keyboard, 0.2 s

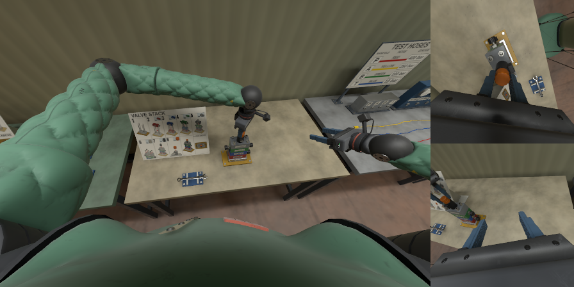R 450 491 387, -38 57 73, 89 0 46, 70. L 129 556 447, 0 100 0, -53 0 -85, 30. Base. Head 1 55. Camera 809, 0 82 57, 100 0 0

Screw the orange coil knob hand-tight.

L> d1 f1 e22 x30
